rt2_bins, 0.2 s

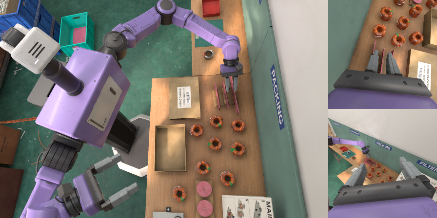R 377 -205 581, 58 76 -29, 81 -51 29, 94. L 575 325 148, 26 -59 -76, -91 -41 1, 25. Base. Camera 582 -177 1165, -26 27 -92, 92 35 -16

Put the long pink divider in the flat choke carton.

0 128 128 128 128 128 128 0 141 133 113 128 128 128 187 128 128 128
